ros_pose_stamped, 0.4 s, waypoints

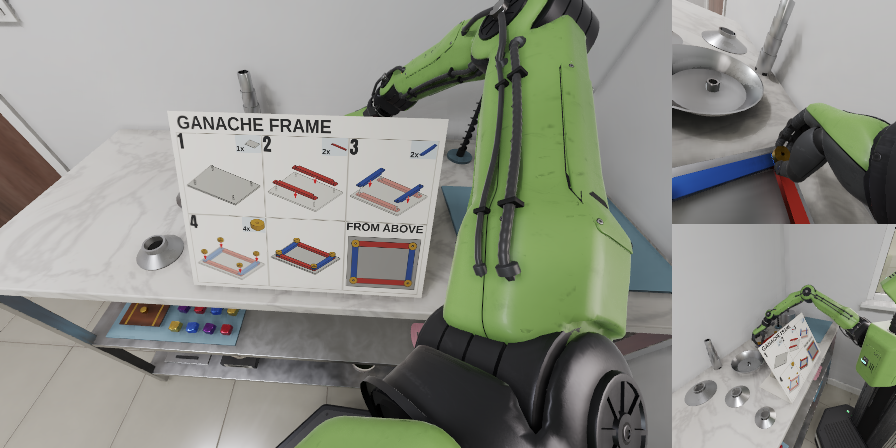R 594 -476 37, 3 10 -99, 100 1 3, 18, tips 13 30 124, 25 63 125, 5 63 125, -10 43 56. Base. Head -38 48. Camera 112 -48 448, 53 -41 -74, -62 -79 0
pose: {position: {x: 0.5944, y: -0.4762, z: 0.0368}, orientation: {x: -0.701, y: -0.712, z: -0.045, w: 0.024}}
gripper: {position: 0.0181}
thumb: {thumb_x: 0.0126, thumb_y: 0.0300, thumb_z: 0.1236}
index: {index_x: 0.0247, index_y: 0.0630, index_z: 0.1250}
middle: {middle_x: 0.0054, middle_y: 0.0631, middle_z: 0.1247}
ring: {ring_x: -0.0103, ring_y: 0.0432, ring_z: 0.0556}
base: {forward: 0.0000, left: 0.0000, turn_left: 0.000}
head: {pan: -0.663, tilt: 0.839}

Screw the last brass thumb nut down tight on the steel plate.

pose: {position: {x: 0.5951, y: -0.4769, z: 0.0370}, orientation: {x: -0.735, y: -0.672, z: -0.077, w: 0.044}}
gripper: {position: 0.0031}
thumb: {thumb_x: 0.0197, thumb_y: 0.0624, thumb_z: 0.1098}
index: {index_x: 0.0214, index_y: 0.0463, index_z: 0.1191}
middle: {middle_x: 0.0051, middle_y: 0.0474, middle_z: 0.1170}
ring: {ring_x: -0.0103, ring_y: 0.0427, ring_z: 0.0560}
